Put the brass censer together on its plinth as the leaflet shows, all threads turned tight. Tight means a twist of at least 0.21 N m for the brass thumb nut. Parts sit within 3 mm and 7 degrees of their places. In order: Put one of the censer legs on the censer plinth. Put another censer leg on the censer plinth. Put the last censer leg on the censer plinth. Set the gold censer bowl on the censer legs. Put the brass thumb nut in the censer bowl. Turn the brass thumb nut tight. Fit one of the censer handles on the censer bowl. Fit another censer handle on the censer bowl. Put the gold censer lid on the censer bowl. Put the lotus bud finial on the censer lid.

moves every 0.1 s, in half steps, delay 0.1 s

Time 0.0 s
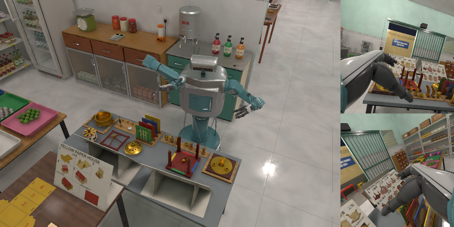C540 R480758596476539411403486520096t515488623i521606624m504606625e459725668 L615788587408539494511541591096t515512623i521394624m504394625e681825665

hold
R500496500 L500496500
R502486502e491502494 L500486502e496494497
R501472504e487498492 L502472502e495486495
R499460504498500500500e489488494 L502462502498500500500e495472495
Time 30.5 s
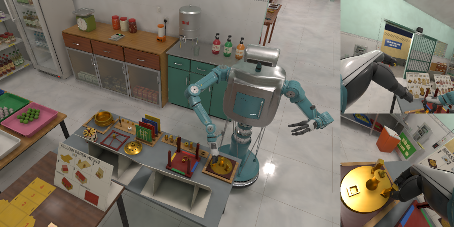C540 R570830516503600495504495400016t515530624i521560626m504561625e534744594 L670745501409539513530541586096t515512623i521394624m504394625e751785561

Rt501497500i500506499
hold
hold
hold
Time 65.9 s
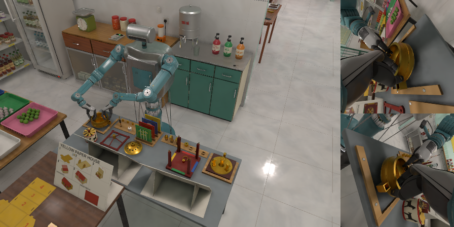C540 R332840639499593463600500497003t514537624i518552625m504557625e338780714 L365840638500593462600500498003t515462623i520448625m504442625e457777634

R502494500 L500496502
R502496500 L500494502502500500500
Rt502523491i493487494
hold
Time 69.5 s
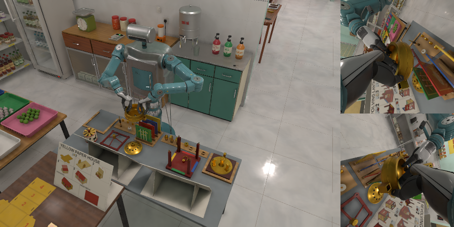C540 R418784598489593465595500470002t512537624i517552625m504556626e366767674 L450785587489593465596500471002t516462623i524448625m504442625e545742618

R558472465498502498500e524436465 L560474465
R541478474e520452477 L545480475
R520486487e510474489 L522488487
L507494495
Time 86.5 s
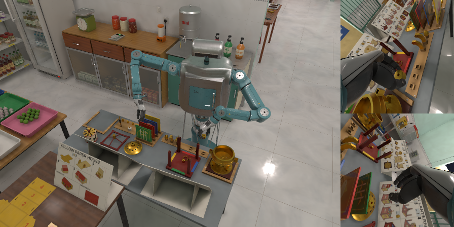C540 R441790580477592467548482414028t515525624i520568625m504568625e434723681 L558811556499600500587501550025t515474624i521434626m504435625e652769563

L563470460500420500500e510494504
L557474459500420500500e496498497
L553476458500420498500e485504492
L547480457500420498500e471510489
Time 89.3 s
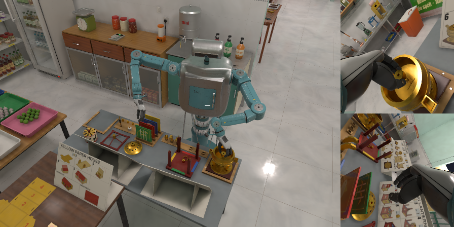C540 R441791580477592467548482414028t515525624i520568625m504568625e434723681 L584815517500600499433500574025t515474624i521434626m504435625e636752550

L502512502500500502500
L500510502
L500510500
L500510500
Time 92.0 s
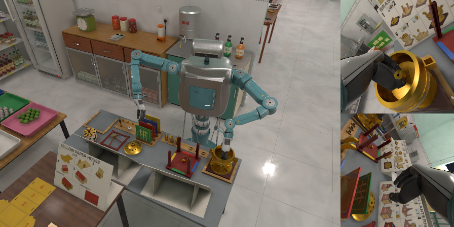C540 R441791580477592467548482414028t515525624i520568625m504568625e434723681 L584820517498600500526500597025t516475624i521435625m505435625e658746557

L498504502500584502500t501487497
L500504502500560502500t501486497i499508498
L500504502502546500500
L500504502502542498500
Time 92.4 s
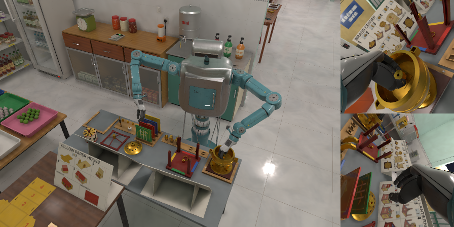C540 R441790580477592467548482414028t515525624i520568625m504568625e434723681 L584820517499600501577501564025t516475624i521435625m505435625e661738558

L500504500500540498500
L500504498500544498500t502488497e494522497
L500504498500552500500e507554507
L500504500502558500500t500488497i500507498m500502499e501566506
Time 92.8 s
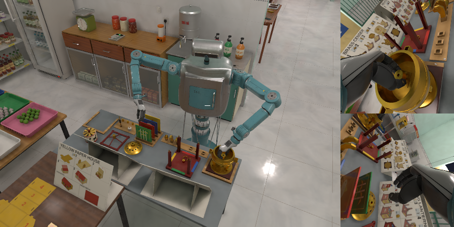C540 R441790580477592467548482414028t515525624i520568625m504568625e434723681 L584820517500600501593500538025t517475624i520435625m505435625e659735557

L500504500502560500500
L500504500502572498500t498489497
L500504500500594498500t498487497
L500504500500608500500t498486496i500509497m500504499
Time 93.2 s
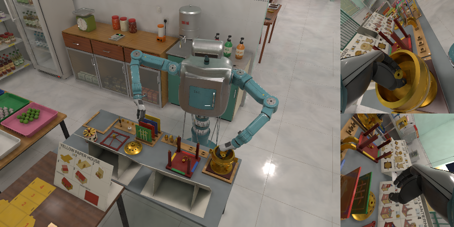C540 R441790580477592467548482414028t515525624i520568625m504568625e434723681 L584820517500600501600500494025t518474624i520434625m505435625e656746556

L500504500502614500500t498485496i500510497
L498504500502614498500i500511497
L498504502501614496500e368504475
L498504502500604498500t499493499i499505499m500502500
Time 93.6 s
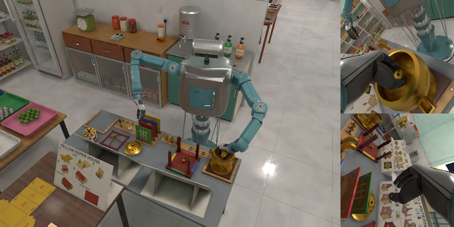C540 R441790580477592467548482414028t515525624i520568625m504568625e434723681 L584820517500600500565500424025t517473624i521434625m504435625e635751550

L498504500500592498500t501500500i500499500m500499500
L500502500500564498500t500501500i500499500
L502502498500530500500t500502500i500498500m500498500
L502500498500486502500t499502500i500498500m500498500
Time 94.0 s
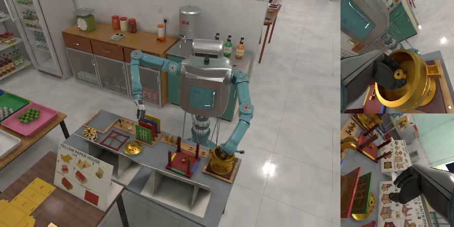C540 R441791580477592467548482414028t515525624i520568625m504568625e434723681 L584820517501600500507500400027t518475624i521432625m504434625e616751548

L504500499500446502500t499503500i500497500m500497500e553496498
L502500500500414500500t500502500m500497500
L502500502500392500500
L502500502500382502500e634494524
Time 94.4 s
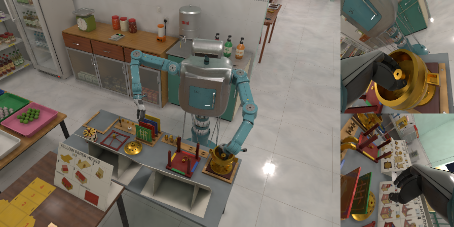C540 R441790580477592467548482414028t515525624i520568625m504568625e434723681 L584821516500600499537499407033t517477624i521429625m504430625e625751548

L502498502500378502500t499501500i500499500m500498500
L499496504501382504500m500498500e615480541
L497498504501390504500t498501500
L497498504499402504500e564464529
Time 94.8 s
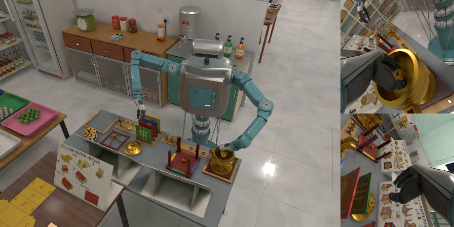C540 R441790580477592467548482414028t515525624i520568625m504568625e434723681 L585821517501600499595498467035t517478624i521428625m504428625e651748554

L497498504499424504500
L498498502499442504500
L498500502500450502500e508468501
L498500502500452500500e499464496
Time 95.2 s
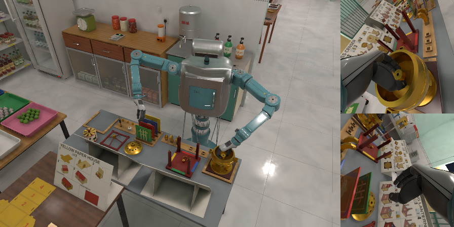C540 R441790580477592467548482414028t515525624i520568625m504568625e434723681 L584821517500600499597500525036t516478624i521427625m504428625e661742558

L498500502502450500500
L498500502502446502500
R500500500 L500500500500442502500
L500498498500440502500
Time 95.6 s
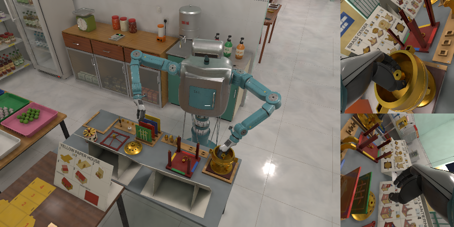C540 R441791580477592467548482414028t515525624i520568625m504568625e434723681 L584821518500600500582500558036t516478624i521427625m504428625e661738559

L498498498500434500500e492528499
L496500497500414500500
L494500497498392502500e447536475
L496500497498380502500
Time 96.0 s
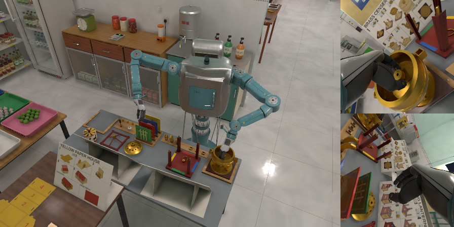C540 R441790580477592467548482414028t515525624i520568625m504568625e434723681 L584821518500600501543499590036t515478624i521427625m504428625e660745559

L496498497500378500500e408536465
L498502500500378500500
L498502500500380498500t500498500i500504500m500503500e401534476
L500502500502394498500t500496500i500505500m500505500
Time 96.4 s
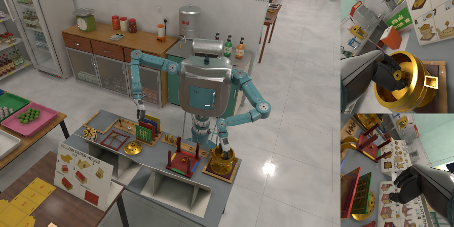C540 R441791580477592467548482414028t515525624i520568625m504568625e434723681 L583820517499600499459500591036t515478624i521427625m504428625e643753552

L500500500502416498500i500505500m500505500
L500502502502452498500t500497501i500504500m499500500
L500502502500490500500t499497501i500501500m500499500
L499502504500534500500t500498499i500503499m500502499
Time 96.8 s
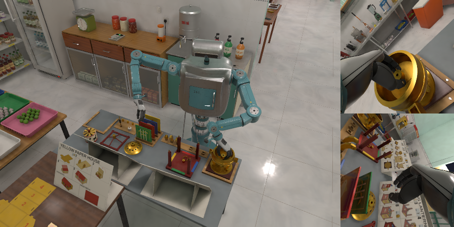C540 R441791580477592467548482414028t515525624i520568625m504568625e434723681 L583820516500600500414500552029t516475624i521432626m504431626e630758551

L499500504500572498500t501490497i499509498m501506499e550476502
L500500502500600498500t501486496i499512497m500507498
L500500502500614500500t501483495i499514496m500507498e591462517
L499500504500620500500t501482495
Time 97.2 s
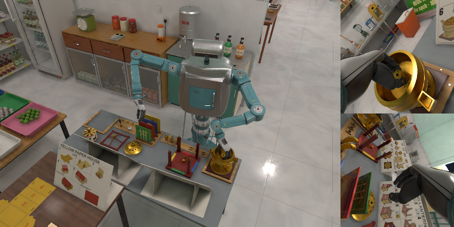C540 R441790580477592467548482414028t515525624i520568625m504568625e434723681 L583821517500600500445501583025t516472624i521434625m504432625e639755551

L502500502500622500500t501481494i499514496m501507498
L502500502500622500500t501483495i499513496e582458533
L504500503500616500500t500484495
L504500501502594500500t500485496i500512497m500506498
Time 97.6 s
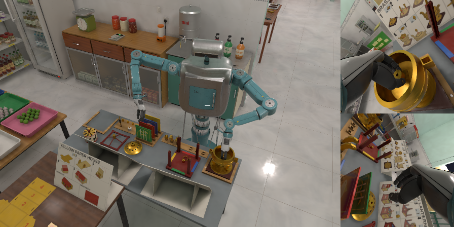C540 R441791580477592467548482414028t515525624i520568625m504568625e434723681 L583821517500600499529500596024t516472624i521434625m504433625e658747557

L502500500502572500500t500486496i500511497
L502502500502562500500t500487496e493456491
L502502500500558500500t500488497i499510497m501505498
L502500498500552500500t500489498i499509498
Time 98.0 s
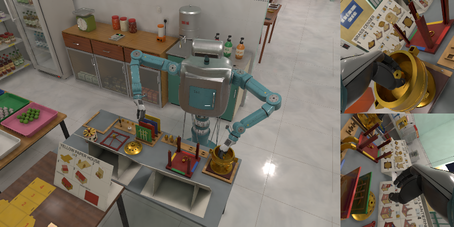C540 R441791580477592467548482414028t515525624i520568625m504568625e434723681 L584821518500600500578500563024t515472624i521434625m503433625e662739559

L503500496500546498500m501505499e491494494
L503500496500542498500t500490498i500508498m500504499
L502502498500544500500e507548507
L502502498500544500500t499492498i500507498m500503499e503552507
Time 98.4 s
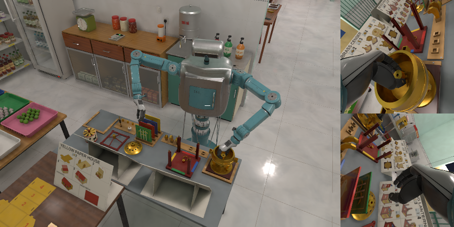C540 R441790580477592467548482414028t515525624i520568625m504568625e434723681 L584820518500600500594500533025t516473624i521434626m504433625e659736557

L503502496500558500500t499494499i499504499m500502500e489560502
L503502496500582498500t498496499
L503502496500600500500i499504499m501501500
L503502496500612500500t497497499
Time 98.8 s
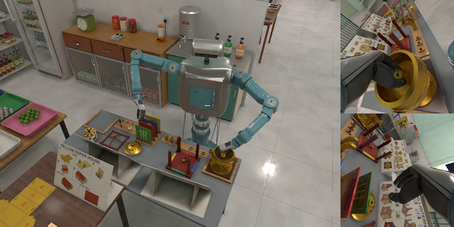C540 R441790580477592467548482414028t515525624i520568625m504568625e434723681 L584820517500600500599500490025t517473624i521434626m504433626e656747557

L501502494500620498500i500504499
L501502496500622498500t497495499i500505499
L501502496500618498500t499497499i500504499
L500502498501604496500t500499500i500501500m500501500
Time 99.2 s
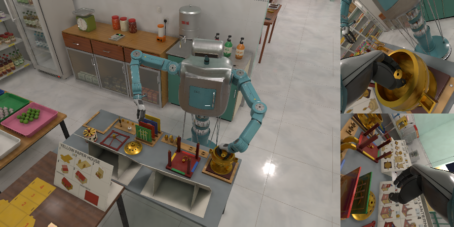C540 R441790580477592467548482414028t515525624i520568625m504568625e434723681 L584821517499600499559500419026t516474624i522433626m504433626e634752550

L498500498501582496500t501501500i499500500m500499500
L500500498499546496500t500502500i499499500m500498500
Lt500503500i500499500m500497500
L502502500500502498500t500503500i500499500m500497500
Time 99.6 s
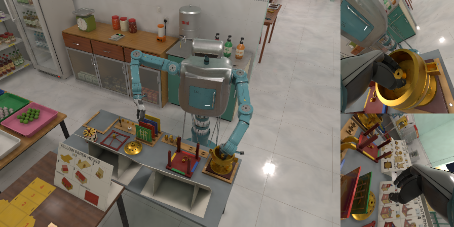C540 R441791580477592467548482414028t515525624i520568625m504568625e434723681 L584820516499600500505500400029t516475624i521430626m504432626e616752548

Lt500504500i500496499m500496500
Lt499503500
Li500498500
hold
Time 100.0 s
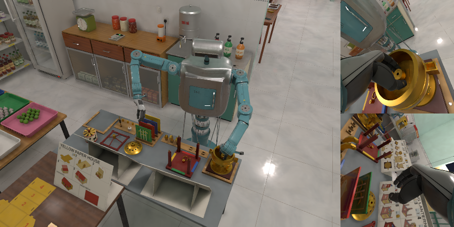C540 R441791580477592467548482414028t515525624i520568625m504568625e434723681 L584821516500600500504500400036t516478624i521427625m504428626e615752548

L502498500500476500500i500501500e525494496
L504496501500442500500
L506496501500412500500
L506500503500392500500e623498516
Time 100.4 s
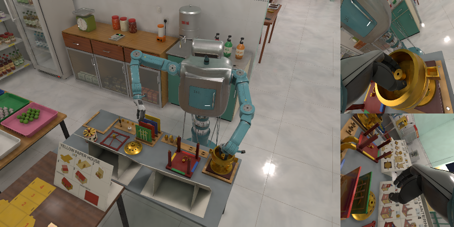C540 R441791580477592467548482414028t515525624i520568625m504568625e434723681 L584820516500600500523500403037t515479624i521427625m504427626e621752548

L504500503500380502500
L502498502500378502500
L500498502500386502500e609484540
L498498502499396504500
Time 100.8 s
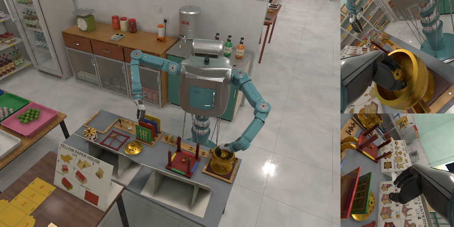C540 R441790580477592467548482414028t515525624i520568625m504568625e434723681 L585820517502600499587498450037t515479624i521427625m504427626e647751553

L497498504499406504500e564466529
L499498504499422504500
L498498502500438502500
L498500502500444502500
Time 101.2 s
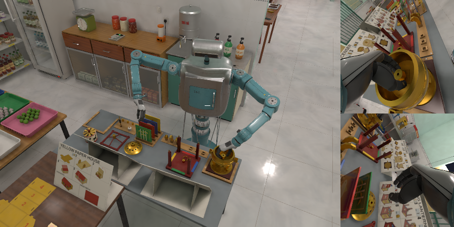C540 R441790580477592467548482414028t515525624i520568625m504568625e434723681 L585820517501600500599499516037t515479624i521427625m504427626e661745559

L498500502500444502500e508474501
L497500504500444502500
L498498502500440502500
L498498498500438500500
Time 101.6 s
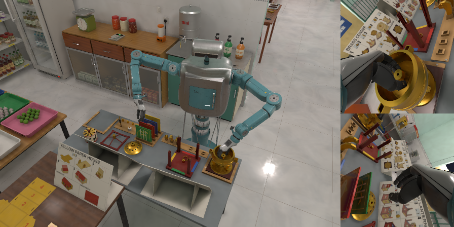C540 R441791580477592467548482414028t515525624i520568625m504568625e434723681 L584820518501600500585499553037t515479624i521427625m504427626e663741560

L499498496500436500500
L498500498500420502500
L498500498498398502500e458534481
L496500497498384502500
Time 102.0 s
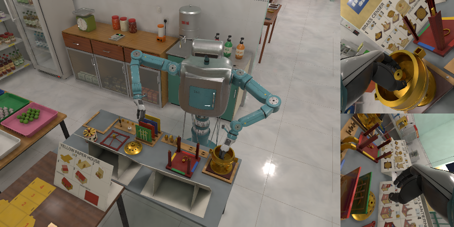C540 R441790580477592467548482414028t515525624i520568625m504568625e434723681 L584820518500600501549499587037t515479624i521427625m504427626e662747560

L496500497498380500500
L498502498500378500500e402538466
L498500500500378500500t500499500i500501500m500502499
L498500500500388498500t500495500i500505500m500506499
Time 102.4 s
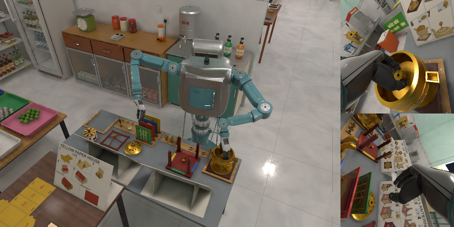C540 R441791580477592467548482414028t515525624i520568625m504568625e434723681 L584820517499600500467500594037t515479624i521427625m504427626e646755554

L500502502502404498500e419522489
L500502500502438498500t500495500i500505500m500505500e447500489
L498500500500474498500t500499500i500501500m500499500
L500500502500518498500t501490497i500507498m500503499e509484495
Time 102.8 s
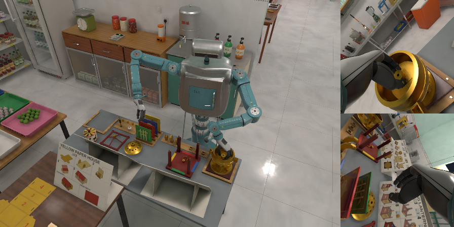C540 R441791580477592467548482414028t515525624i520568625m504568625e434723681 L584820517500600500415500553029t515475624i521432625m504432625e630759551

L500500502500558500500t502478493i499514495m500507497
L502500502500590500500t502476492i499516495m500508497
L502500502500610500500t501481494i499513496m500506498
L502498502500618500500t500479493i499514496m500506498
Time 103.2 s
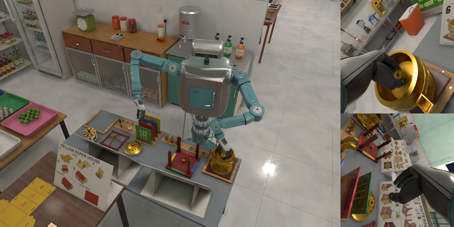C540 R441791580477592467548482414028t515525624i520568625m504568625e434723681 L584820517500600500438500579024t516472624i521433625m504433624e637755551

L502498502500622498500t500477492i499516495m501507498
L504500501500622498500t500478492e589462537
L504500501502622500500t500479493i500515496
L504500501502606500500t500480494i500514496m500506498
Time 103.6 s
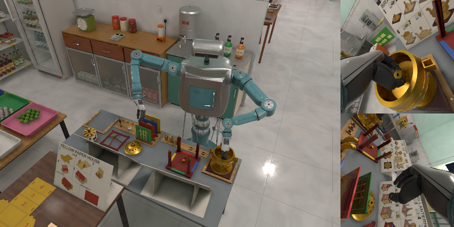C540 R441790580477592467548482414028t515525624i520568625m504568625e434723681 L584820517501600500520500598024t517472623i521433625m504433625e657749557

L504500501500582502500t499482494e525464510
L504500501500566502500t499484495i499513496m500506498
L504500501502562500500t499485496i499511497m501505498
L504500499502558498500t499486496
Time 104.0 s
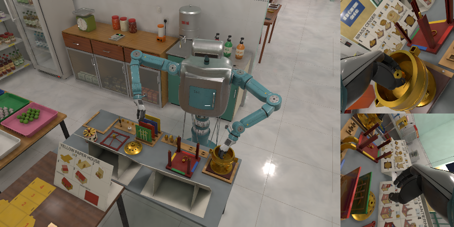C540 R441791580477592467548482414028t515525624i520568625m504568625e434723681 L584820518500600500575500566024t516471623i521433625m504433625e663741560

L503500496500554500500t500487496e489492492
L503500496500552500500e496524499
L503500496500550500500e497544504
L503500496500556498500t499484495i499512496e491552503
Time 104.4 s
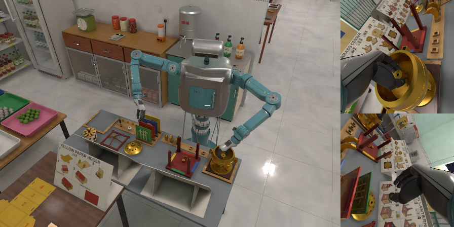C540 R441791580477592467548482414028t515525624i520568625m504568625e434723681 L584820518500600499595500531025t516472624i521433625m504432625e661740558

L503500496500576498500t499483495i499513496m500506498e469562493
L505502495502596500500t499482494i499514496m500507498
L503502494502608500500t500481494
L503502494502616500500
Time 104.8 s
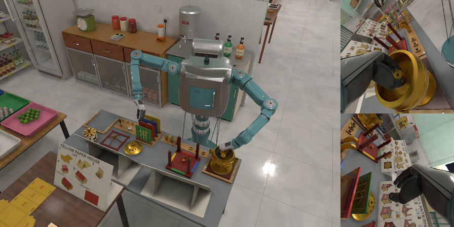C540 R441790580477592467548482414028t515525624i520568625m504568625e434723681 L585820517501600499598499478024t516471623i521433625m504432625e655751557

L501502496500620498500t499482494
L499502496500622498500t499485495i500513496m501506498e361494468
L499500496500610498500t500494498i500505499m500503499
L498500498501594496500t501500500i500499500m500499500
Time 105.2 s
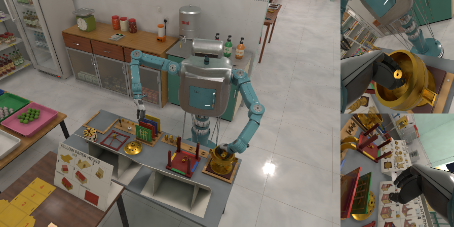C540 R441791580477592467548482414028t515525624i520568625m504568625e434723681 L585820517499600499547500412024t516471623i521433625m504432625e630753549

L498500498501560496500t500501500
Lt500501500i500498500m500498500
L500500500500478500500t499502500i500498500m500498500
L502500500500438500500t499503500i500498500m500497500e563498500
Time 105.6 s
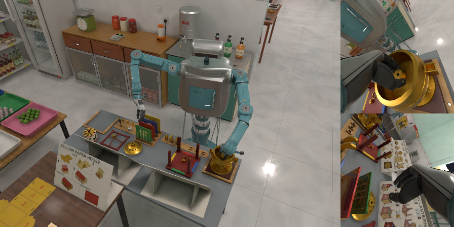C540 R441791580477592467548482414028t515525624i520568625m504568625e434723681 L584820516500600500504500400028t517473624i521430625m504431625e615752548

L502502502500408500500i499498500m500498500
L502500502500390500500
L502498502500380502500t500502500e637498530
L502498502500378502500t500502500
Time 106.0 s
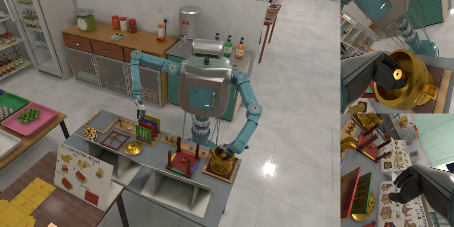C540 R441791580477592467548482414028t515525624i520568625m504568625e434723681 L585821516501600500559499419033t516476624i521428625m504428625e634753550

L499498504499386504500i501500500
L497498504499398504500e585478538
L498498502500408502500
L498498502500422502500t500501501m500499500e542466519
